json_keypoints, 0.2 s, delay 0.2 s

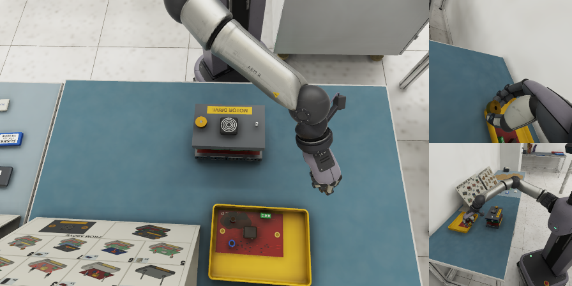R 653 -217 125, 0 0 -100, 100 -3 0, 20, tips 13 22 104, 20 55 105, 5 54 105, -8 36 47. Base. Camera 711 -471 775, -34 13 -93, 47 88 -5
{"arm": {"points": [652.8, -217.2, 244.9, 632.9, -216.8, 124.9, 672.7, -218.1, 124.9], "thumb": [12.6, 22.2, 104.3], "index": [20.2, 55.0, 105.2], "middle": [4.9, 54.2, 105.2], "ring": [-8.3, 36.2, 46.9]}, "base": [0.0, 0.0, 0.000]}

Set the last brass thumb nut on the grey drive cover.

{"arm": {"points": [557.4, -242.4, 287.4, 546.2, -247.2, 167.4, 569.6, -237.8, 167.5], "thumb": [13.6, 35.8, 101.1], "index": [19.0, 48.3, 103.1], "middle": [4.8, 47.9, 103.0], "ring": [-8.3, 36.2, 46.8]}, "base": [0.0, 0.1, 0.000]}
